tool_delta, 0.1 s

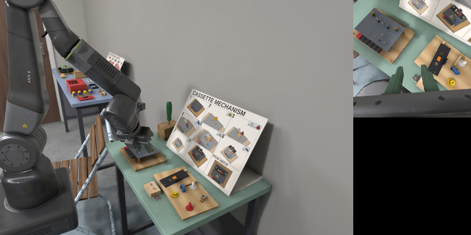R -111 455 762, 23 84 48, 94 -7 -34, 33. Camera 607, 1 40 92, 100 -2 0

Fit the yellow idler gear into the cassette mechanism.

R497522497490505525500
